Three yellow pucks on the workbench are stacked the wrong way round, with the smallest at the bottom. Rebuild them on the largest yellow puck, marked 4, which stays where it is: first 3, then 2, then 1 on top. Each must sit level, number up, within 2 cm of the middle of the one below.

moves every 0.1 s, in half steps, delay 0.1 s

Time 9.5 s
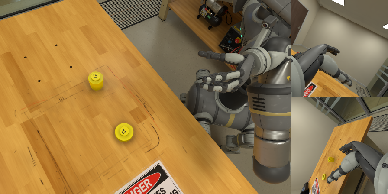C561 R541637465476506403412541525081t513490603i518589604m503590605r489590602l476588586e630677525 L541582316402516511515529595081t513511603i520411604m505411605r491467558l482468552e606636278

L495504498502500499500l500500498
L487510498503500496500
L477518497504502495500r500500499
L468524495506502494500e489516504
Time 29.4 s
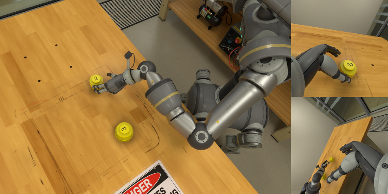C561 R541638465476506403412541525081t513490603i518589604m503590605r489590602l476588586e629677525 L479688368438565543557500582074t512504605i520417606m505417606r492466556l482467550e571668307

L477530517
L482522512
L490512506
hold
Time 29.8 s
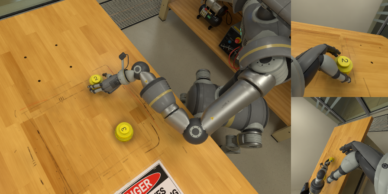C561 R541637465476506403412541524081t513490603i518589604m503590605r489590602l476588586e629677525 L475694371438565543557500582074t512504605i520417606m505417606r492466556l482467550e568672313

hold
Lt500499500m500501500
Lt500495500i500504500m500504500
Lt500492500i500508500m500507500
Lt500490500i500510500m500510500
Lt500491500i500510500m500511500
